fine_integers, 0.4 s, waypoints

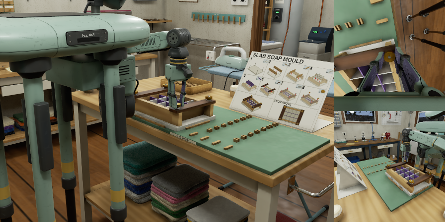R 479 -59 965, 0 0 -100, -95 33 0, 27. Base. Camera -531 -917 1354, 71 64 -31, 67 -74 1
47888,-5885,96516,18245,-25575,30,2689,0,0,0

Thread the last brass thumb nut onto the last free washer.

47740,-5845,96407,3994,-31149,23,1898,-8,-9,0
